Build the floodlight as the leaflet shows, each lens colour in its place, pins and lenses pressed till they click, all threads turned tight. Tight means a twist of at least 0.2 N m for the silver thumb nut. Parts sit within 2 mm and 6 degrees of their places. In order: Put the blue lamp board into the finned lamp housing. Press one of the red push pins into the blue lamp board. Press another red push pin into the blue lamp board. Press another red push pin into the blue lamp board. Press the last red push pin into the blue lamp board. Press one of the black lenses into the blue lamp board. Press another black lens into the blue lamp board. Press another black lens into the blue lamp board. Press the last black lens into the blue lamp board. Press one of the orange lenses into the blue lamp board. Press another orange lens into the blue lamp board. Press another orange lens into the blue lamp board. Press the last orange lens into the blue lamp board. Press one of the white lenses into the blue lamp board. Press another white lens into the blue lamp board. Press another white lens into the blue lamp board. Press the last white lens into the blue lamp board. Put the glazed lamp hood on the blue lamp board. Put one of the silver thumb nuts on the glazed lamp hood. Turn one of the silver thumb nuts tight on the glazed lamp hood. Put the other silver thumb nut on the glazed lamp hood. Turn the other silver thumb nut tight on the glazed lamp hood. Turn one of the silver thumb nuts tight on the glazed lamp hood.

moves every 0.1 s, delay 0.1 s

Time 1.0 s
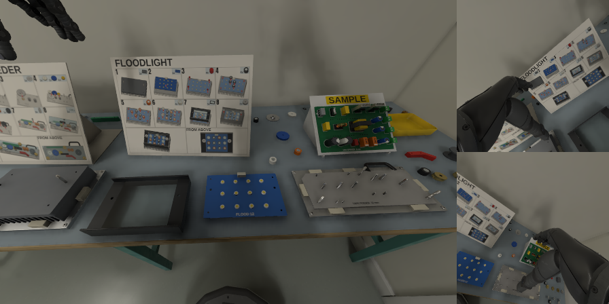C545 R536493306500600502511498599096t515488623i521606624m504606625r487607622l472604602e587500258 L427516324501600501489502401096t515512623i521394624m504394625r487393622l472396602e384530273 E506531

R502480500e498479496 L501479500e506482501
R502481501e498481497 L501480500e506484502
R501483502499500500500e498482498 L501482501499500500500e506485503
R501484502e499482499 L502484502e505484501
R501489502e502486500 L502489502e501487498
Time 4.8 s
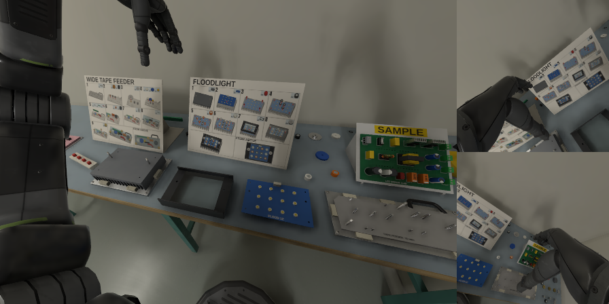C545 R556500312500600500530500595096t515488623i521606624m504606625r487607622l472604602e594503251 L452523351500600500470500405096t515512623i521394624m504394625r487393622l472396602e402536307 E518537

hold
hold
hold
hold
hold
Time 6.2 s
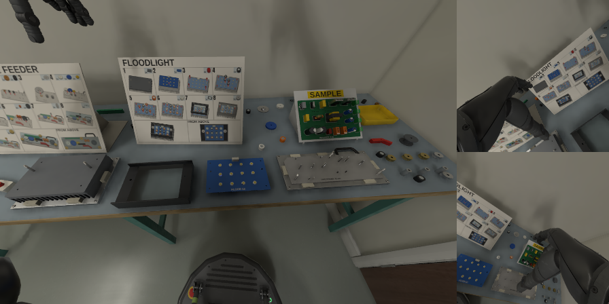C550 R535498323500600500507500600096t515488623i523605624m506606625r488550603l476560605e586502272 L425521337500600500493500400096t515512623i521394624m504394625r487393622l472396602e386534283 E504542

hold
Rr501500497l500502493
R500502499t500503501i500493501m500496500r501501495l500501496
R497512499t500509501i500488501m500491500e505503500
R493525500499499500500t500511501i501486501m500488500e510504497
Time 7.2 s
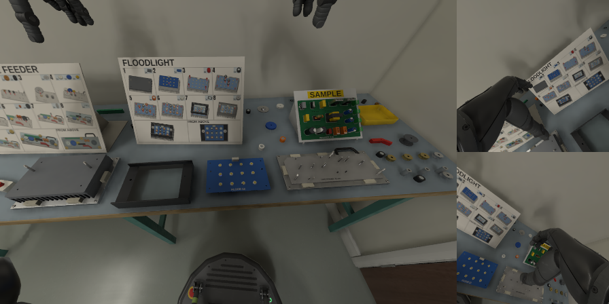C550 R529518324500600498505501600063t515507624i524583626m506586625r490540566l478539560e592504271 L425521337500600500493500400096t515512623i521394624m504394625r487393622l472396602e386534283 E504542

R485551502498499501500t500511500i500495500m500489500
R484551502498498500500t500504500i500496500m500495500
R484551502t500502500i500498500m500496500
R484550502499498500500t500499500i500499500m500499500
R484551501t500504499i500497499m500497499r500500499l500500499
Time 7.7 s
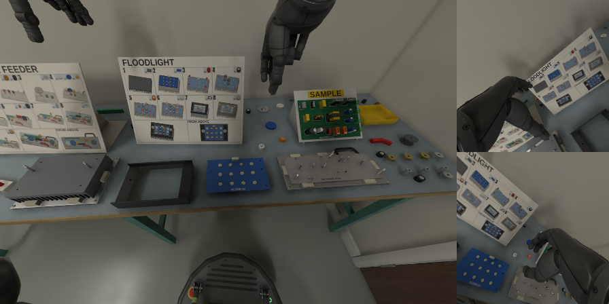C550 R520544326500600495502505600038t515519624i524572626m506573625r490540566l478539560e593513278 L425521337500600500493500400096t515512623i521394624m504394625r487393622l472396602e386534283 E504542

R484552502498498501500t500503500i500499500m500499500r499500500
R485550502t500503500i500498500m500498500
R486551502499498500500t500499500i500501500m500501500
R486551501499498500500t499500500
R486551501m500501500l501500500
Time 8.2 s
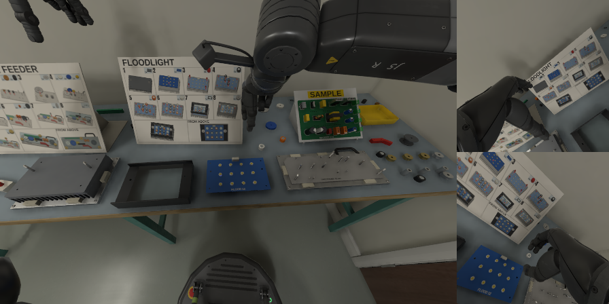C550 R512571327500600493499507600033t515522624i524570625m506571625r490540566l478539559e589524287 L425521337500600500493500400096t515512623i521394624m504394625r487393622l472396602e386534283 E504542

R487550501499499500500r501500500
R489549501499498500500
R492545501499498500500
R497536500499499501500t501500500
R499525499
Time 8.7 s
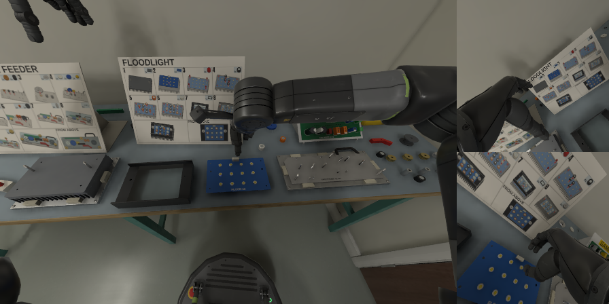C551 R505597328501599490496510599034t514522624i524571625m506572625r490540566l479539559e584536294 L425521337500600500493500400096t515512623i521394624m504394625r487393622l472396602e386534283 E504542

R501512499
hold
R501499499500500500500
hold
hold
hold
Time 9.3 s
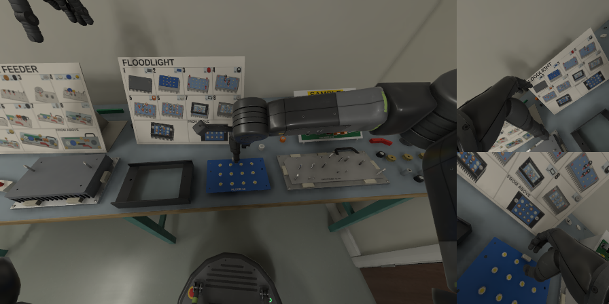C550 R505604328500599489496511599034t515522624i524571625m506572625r491540566l479539559e584540295 L425521337500600500493500400096t515512623i521394624m504394625r487393622l472396602e386534283 E504542

R501498499
R502497499
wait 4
Lr500504501
Li501500500m501500500r500524499l501512505
Li502500500m502500500r501558481l504543504
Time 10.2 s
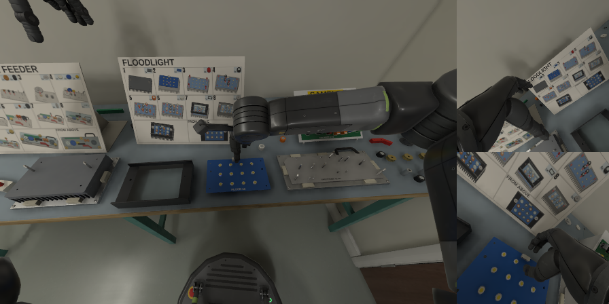C551 R505604328500599489496511599034t515522624i524571625m506572625r491540566l479539559e584540295 L425521337500600500493500400096t515512623i521394624m504394625r487394622l472396602e386534283 E504542

Li502500500r502559455l507563480
Lr503538450l506550456
Lr502511468l503522458
Ll500502476
Ll500499494
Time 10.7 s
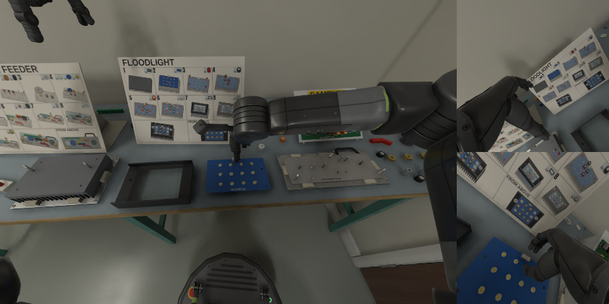C551 R505604328500599489496511599034t515522624i524571625m506572625r491540566l479539559e584540295 L425521337500600500493500400096t515512623i523394624m506394625r490460572l479463569e386534283 E504542

R501501499t500503500i500497500m500496500 Lr500499495l500499496
R500507500t500504500i500496500m500495500
R500512500500500499500t500504500i500496500m500495500
R500513500t500504500i500496500m500495500
R501510499t500504500i500496500m500495500
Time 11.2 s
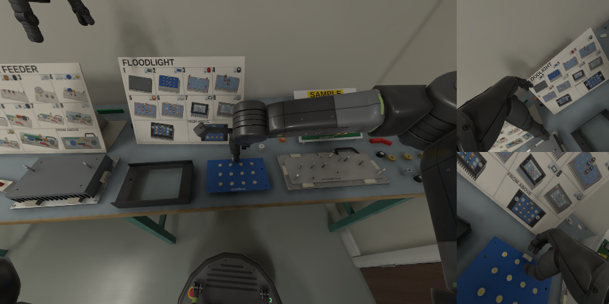C550 R505607328500599489496511599027t515526624i524568625m506567625r491540566l479539559e583542296 L425521337500600500493500400096t515512623i523394624m506394625r490460566l478461560e386534283 E504542

R501507499i500496500m500495500
R501504499t499504500i500496500m500495500
Rt499504500i500496500m500495500
Rt500504500i500496500m500495500
Rt500504500i500496500m500499500
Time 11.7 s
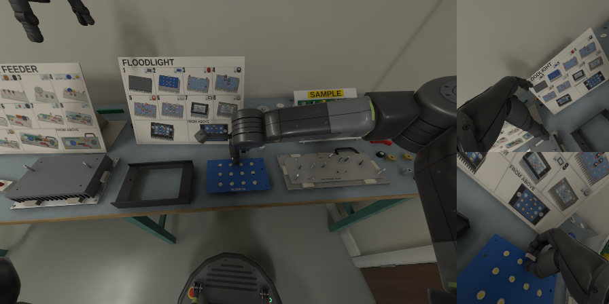C550 R505610328501599489496511599015t515531624i524562625m506560625r491540566l479539559e583544296 L425521337500600500493500400096t515512623i523394624m506394625r490460566l478461560e386534283 E504542

Rt500504500i500495500m500501500
Rt500505500i500495500
Rt500505500i499500500
Rt500505500i499501500
R501499499t501507497i499495498m500496498
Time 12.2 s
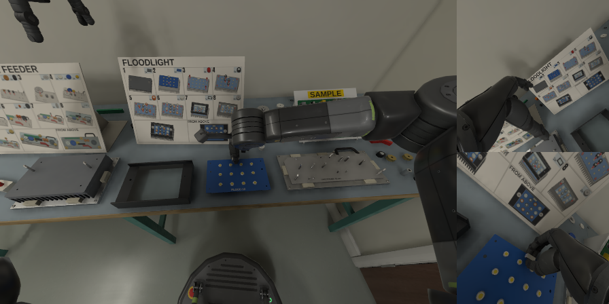C550 R505610328501599489496511599009t515535625i524559626m507560626r491540566l479539559e583544296 L425521337500600500493500400096t515512623i523394624m506394625r490460566l478461560e386534283 E504542

R501498499t502515494i499489496m499492496r500500497l500500498
R501495500t503522490i498485494m499488494
R501491499t502523491i497486495l501500497
R501488499m499490496r500500497
R501486499t503523490l501501497
R501483499r499500497
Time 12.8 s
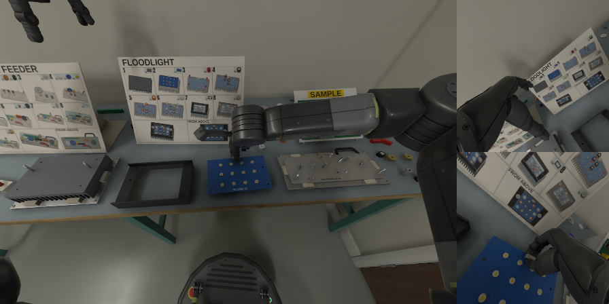C551 R505608328501599489496511599005t514537624i524556625m506557624r491540563l479539556e583542296 L425521337500600500493500400096t515512623i523394624m506394625r490460566l478461560e386534282 E504542

R501478499500502500500m500491496r499500497l500500498
R503473501500505500500l500500498
R508467505499508500500r500501497l500500498
R516463510499511500500
R525464516499512500500
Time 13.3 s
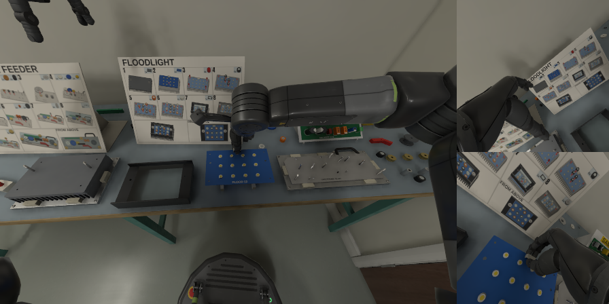C551 R506596329500599489502511599005t514537624i523556625m506557625r490540559l479540553e584536294 L425521337500600500493500400096t515512623i523394624m506394625r490460566l478461560e386534282 E504542

R532469521499512500500r500501499l500501499
R536474524499512500500
R537479525499511500500
R535483523500510500500r500501499l500501499
R532486521500509500500
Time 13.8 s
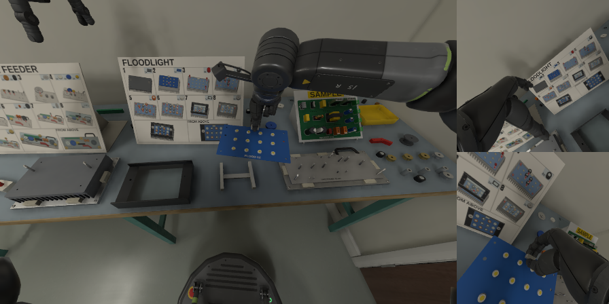C551 R521582340497599488523513597005t514537624i523556625m506557625r490541557l478541552e590531290 L425521337500600500493500400096t515512623i523394624m506394625r490460566l478461560e386534283 E504542

R525490516500507500500
R519493511500505500500
R510496505
R504497501
hold
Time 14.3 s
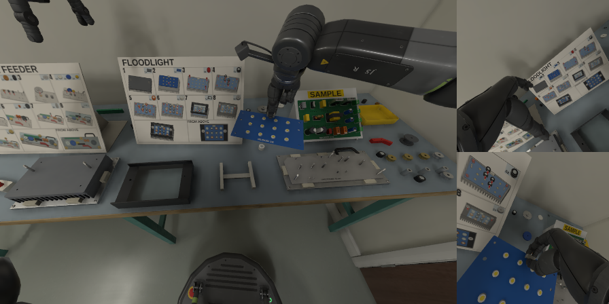C551 R533577348496599488533513593005t514537624i523556625m506557625r490542556l478542551e594531287 L425521337500600500493500400096t515512623i523394624m506394625r490460566l478461560e386534282 E504542

hold
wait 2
B500501501
B500506506
B500515515
B499525525
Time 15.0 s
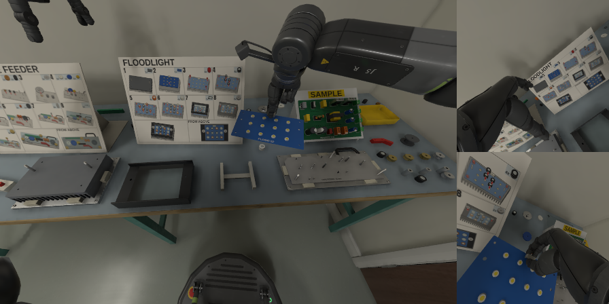C551 R532577348496599488533512593005t514537624i523556625m506557625r490542556l478542551e593530287 L425521337500600500493500400096t515512623i523394624m506394625r490460566l478461560e385534282 E504542

B498535535
B497543543
B497550549
B497555555
B496559559
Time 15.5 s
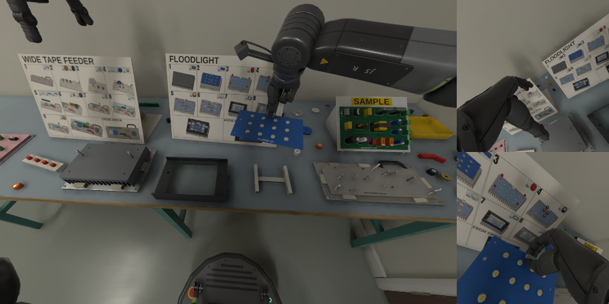C551 R532577348496599488533512594005t514537624i523556625m506557625r490542556l478542551e593530287 L425521337500600500493500400096t515512623i523394624m506394625r490460566l478461560e385534282 E504542

B495562563
B495565565
B495564565
B495563563
B496559560
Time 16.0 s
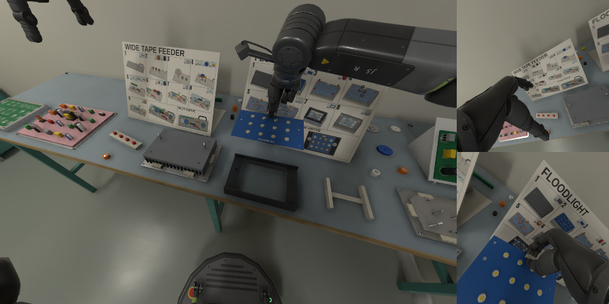C551 R532577348496599488533512593005t514537624i523556625m506557625r490542556l478542551e594530287 L425521336500600500493500400096t515512623i523394624m506394625r490460566l478461560e386534282 E504542

B497555555
B497549549
B497542542
B498533534
B499524525
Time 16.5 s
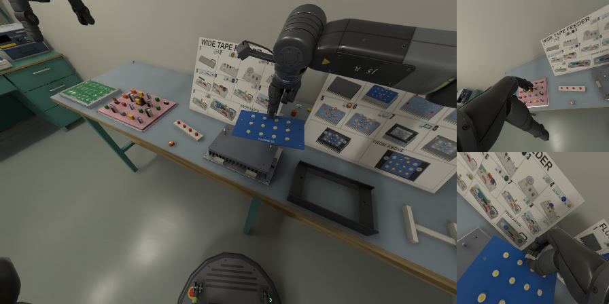C551 R533577348496599488533512593005t514537624i523556625m506557625r490542556l478542551e595530287 L426521337500600500493500400096t515512623i523394624m506394625r490460566l478461560e387534282 E504542

B500515515
hold
hold
hold
hold
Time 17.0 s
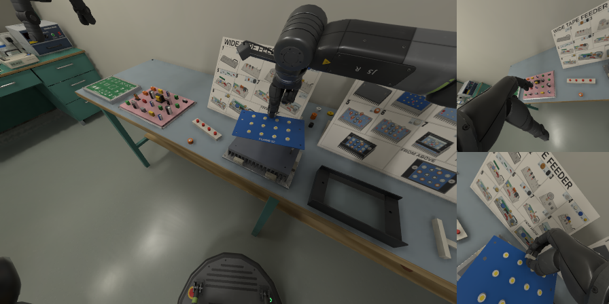C551 R533577348496599488533512593005t514537624i523556625m506557625r490542556l478542551e595531287 L426521337500600500493500400096t515512623i523394624m506394625r490460566l478461560e387534283 E504542

hold
hold
hold
hold
hold
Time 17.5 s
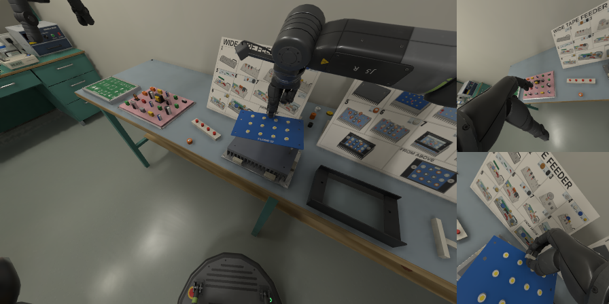C551 R532577348496599488533512593005t514537624i523556625m506557625r490542556l478542551e594530287 L425521337500600500493500400096t515512623i523394624m506394625r490460566l478461560e386534282 E504542

R504501499500504500500 L507506502t500497501i500506501m500503500e498500498
R506503500499508500500 L513515506500501500500t500491501i500512501m500509500e496501496
R509506501499512501500 L519524509t500488501i501514501m500512500e495504496
R511509501499514501500m499492496r499501500 L523529512500501500500t500489500i501512500m500512500e498508501
R511515501499514501500 L526532514500502500500t500489500i500511500m500512500e501512506
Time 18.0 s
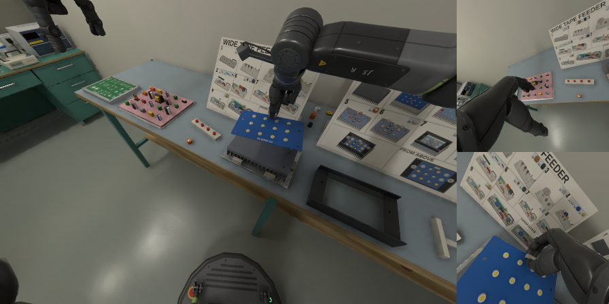C551 R534579348495599488542513590005t514537624i523556625m506557625r490542556l478542551e593531288 L429527339500600500492500400085t515504624i523406626m506402625r490460566l478461560e385534281 E504542

R509524500499511500500 L528534515500502500500t500487500i500511500m500512500e503513509
R505527500499507500500 L528536515500502500500t500486500i500512500m500512500
R502522499 L528536515500502500500t500488500i500512500m500512500
R501513499 L528536515t500490500i500505500m500512500
L528535515501502500500t500491500i500506500m500505500
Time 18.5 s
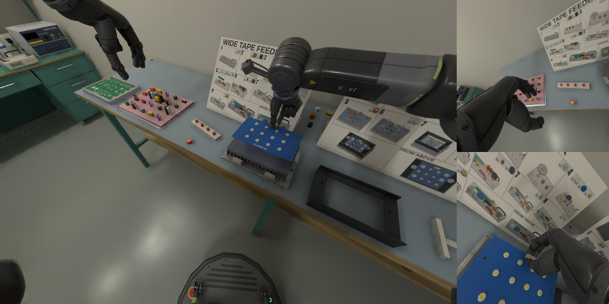C551 R537590349492599488556515581005t514537624i523556625m505557625r490543556l478542551e593536289 L442545347500600499488499401048t515485624i524424626m506421625r490460566l478461560e387541285 E504542

L528535514t500498500m500505500
L527535514500502500500t500497500
L528536515500502500500i500502499
L528536516t501489498i499505499m500505499r500500498l501500498
L527536515501501500500t500498500i500501500m500501500r499500500l501500500
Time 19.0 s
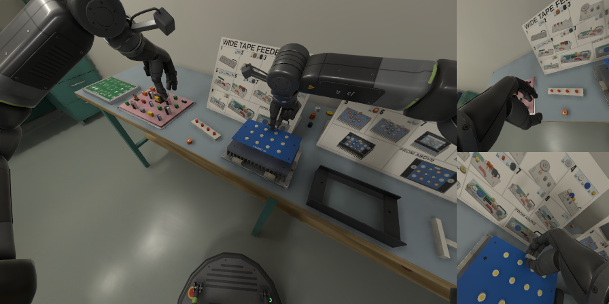C551 R538592349492599488556514582005t514537624i523556625m505557625r490543556l478542551e593536289 L457564355500600500485499401033t515478624i524431625m506429625r490460566l478461560e393548292 E504542

L526536514501502500500t500501500i500498500
L525536514500502500500r500500501l500500501
L524538513500502500500i500498500
L523539513
Rt502523490m500493497 L521540511501502499500
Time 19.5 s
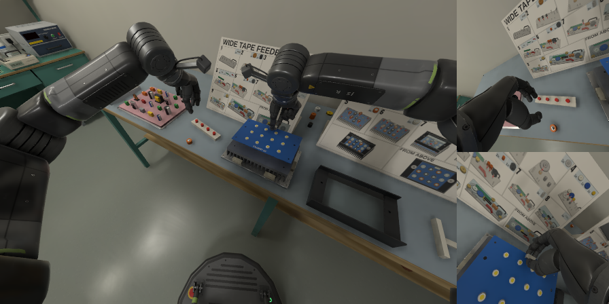C551 R538591349492599488556514582005t514537624i523556625m505557625r490543556l478542551e593536289 L470583363499600499482499402031t515476624i524430625m506431625r490460566l479461559e401557299 E504542

L518538509501502499500
L513536506
L507529503500501500500
L503522501e502508500
L500511500
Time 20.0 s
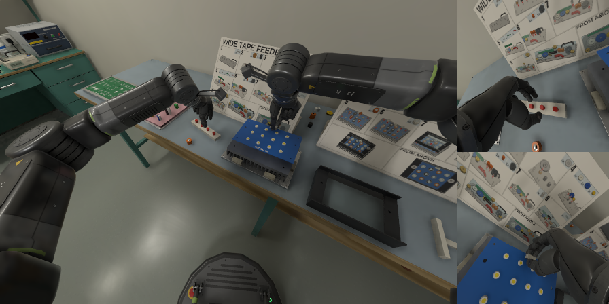C551 R537592349492599488556514582005t514537624i523556625m506558625r490543556l478542551e593536289 L478603368500600499480499402031t515476624i524430625m506431625r490460566l479461559e407567301 E504542

hold
L500499498
hold
hold
hold
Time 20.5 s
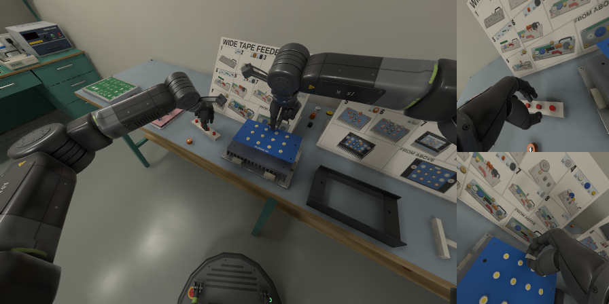C551 R538591349492599488556514582005t514537624i523556625m506558625r490543556l478542551e593536289 L478606368500600500479500402031t515476624i524430625m506431625r490460566l479461559e406568301 E504542

hold
R499499498 L500497499
hold
hold
L500499498
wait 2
R498497500500502499500t504523491m500491497
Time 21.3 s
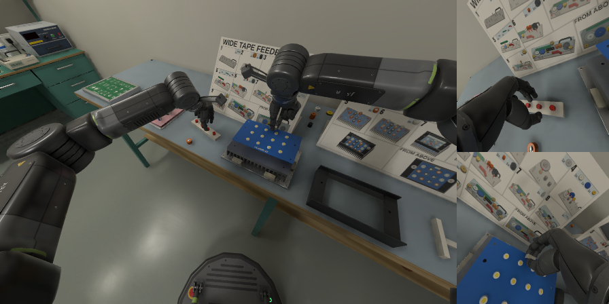C551 R537592349492599488556514582005t513537624i523556625m506558625r490543556l478542551e593536289 L478605368500600500479500402031t515476624i524430625m506431625r490460566l479461559e406567301 E504542

R496497500501503498500
R496497499
hold
hold
hold
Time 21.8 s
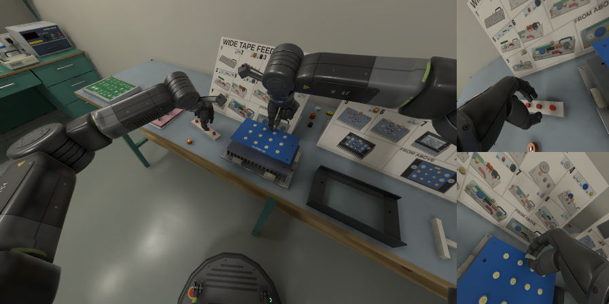C551 R536591349494599489558513580005t514537624i523556625m506558625r490543556l478542551e591535290 L478605368500600500479500402031t515476624i524430625m506431625r490460566l479461559e406567301 E504542

R500500499499500499500
R500502499498500499500
R500503499498500499500
R501502499498500499500
R500502499
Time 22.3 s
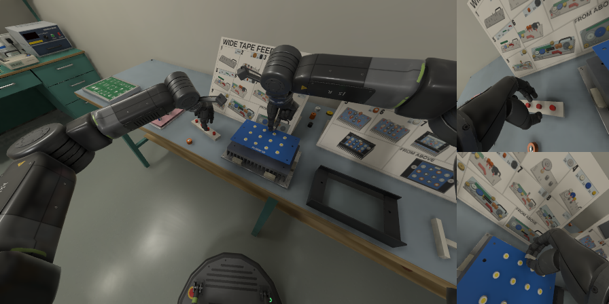C551 R536592349495599487559513580005t514537624i523556625m506558625r490543556l478542551e590536291 L478606368500600500479500402031t515476624i524430625m506431625r490460566l479461559e406567301 E504542

R500502499
R500501499
R501501499
R501502499
R500502499
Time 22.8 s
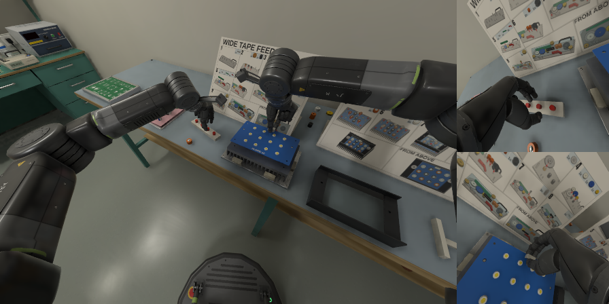C551 R536594349496599486559514580005t514537624i523556625m506558625r490543556l478542551e590536291 L478605368500600500479500402031t515476624i524430625m506431625r490460566l479461559e406567301 E504542

hold
R500499499t505524490m499491496
hold
hold
R500502499
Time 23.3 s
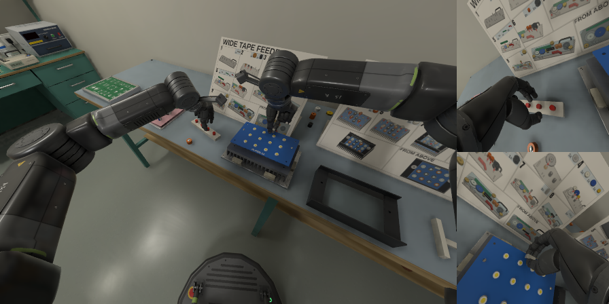C551 R536595349496599486559514580005t514537624i523556625m506558625r490543556l478542551e590537291 L478605368500600500479500402031t515476624i524430625m506431625r490460566l479461559e406567301 E504542

R500505499
R500508499
R500509499
R500509499
R500507499
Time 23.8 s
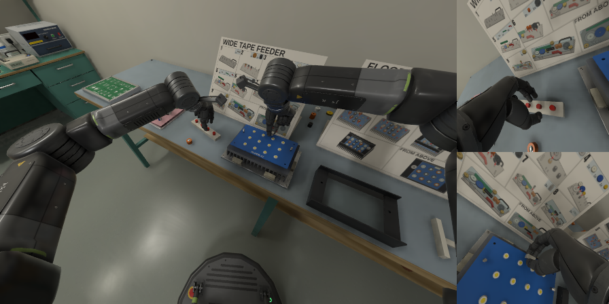C551 R536599349496599486559514580005t514537624i523556625m506558625r490543556l478542551e590539292 L478605368500600500479500402031t515476624i524430625m506431625r490460566l479461559e406567301 E504542

R501505499
R501504499
hold
hold
hold
Rt502512496i499494498m500496498 L499505502t500495500i500504500m500505500
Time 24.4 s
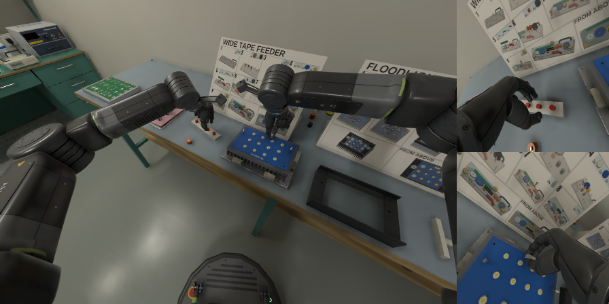C551 R536601349496599486559514580005t514537624i523556625m506557625r490543556l478542551e590540292 L478605368500600500479500402031t515476624i524430625m506431625r490460566l479461559e406568301 E504542

R500499499t500501500i500501500m500499500 L499511503
Rt500499500m500501500 L499512502i500504500m500505500
R500497499t500499500i500502500m500502500 L500508500t500496500i500504500m500505500
R500495499t500499499i500503500m500503500 L500504500i500504500m500505500
R500492499t501498499i500503500m500503500 L500502499t500497500i500504500m500505500
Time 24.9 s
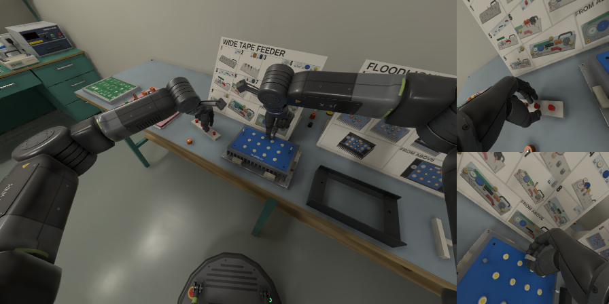C551 R536601349496599486559514580009t514534625i523557625m506559626r490543556l478542551e590540292 L477610369500600500479500402020t515471624i524435625m506437625r490460566l479461559e407570301 E504542

R500488499t501492499i500509500m500508500r500499502l500499503 Lt500497500i500504500m501505500
R500485499501499500500t501490500i500511500m500509500r500498506 Lt500496500i500504500m501505500
R501484500501496500500r500499505l501498506 Li500504500m500505500
R502486501501492500500l501499504 Lt499496500i500505500m500506500
R505487505502488500500r500500502l500500503 Lt499501500i500505500m500501499
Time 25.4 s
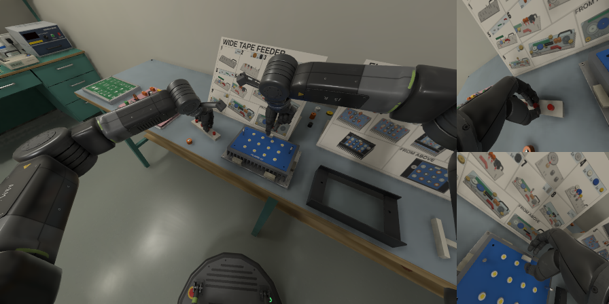C551 R536595349496599487557513581029t515525624i523568625m506569626r490541561l478540554e591538291 L477611369500600500479500402009t516467624i524441625m507444626r490460566l479461559e407570300 E504542

R508486508503485500500r500500502l500500502 Li500505500
R510485511503483500500r500500502 Li500505500
R510485512503483500500r500500502 L501497499t500495499i500500499m499503499
R511486514503482500500l501500501 L500494499t501490498i499501499m499505499r500500498l500500499
R512486514503482500500 L500492499t501489497i499501498r500500497l501500497
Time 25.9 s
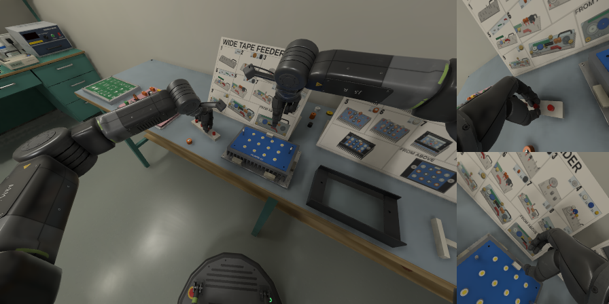C551 R540589354499599490534510594031t515523624i523570625m506570626r490541564l478540558e596536288 L477611369500600500479500402007t515468625i524446626m506445625r490460566l479461559e407570300 E504542

R512488513503483500500r500499501l501500501 L500491499i499504498
R511489512503485500500 L500489499m500505498r500500497l501499497
R508491510502488501500r500499501 L501482499t500493498i499505499r500500497
R506492507502491501500 L502475497501500500500l500500498
R503495503501495500500 L509469489i499504499m500505497r500500497l500500498
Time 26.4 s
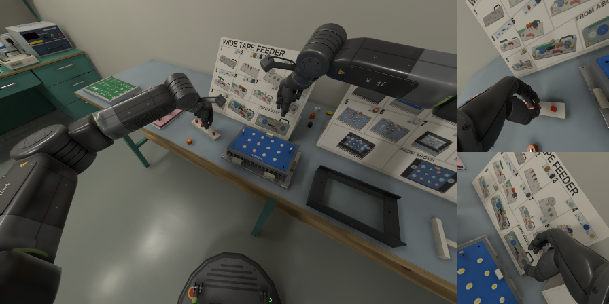C551 R546583361501600494507506600031t515523624i523570625m506570626r490540566l479539559e601537284 L477606369500600500479500402005t515465624i524445625m506446626r490460562l479460556e407568301 E504542

L517468479501499500500
L526474469501499501500r500499497l500499498e511486507
L532484464501498501500e514489507
L535493461t500491498m499506498l500499498
L535497461501499500500t501490497i499505498m499506497r499499499
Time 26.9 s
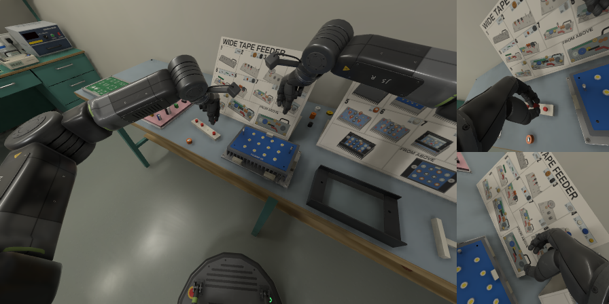C551 R546582362502600495502505600031t515523624i523570625m506570626r490540566l479539559e602537284 L487593358499600502481502402005t515465624i524445625m506446625r490459558l479460553e411562303 E504542

R500500499 L532502462t501488497l500499499
L530505465500499500500t500490497i499504498r500499499l500499499
L522509474500499500500t500489496i499505498r500499499
L513512484t500492498i499503499m500505498
L505508492r500499499
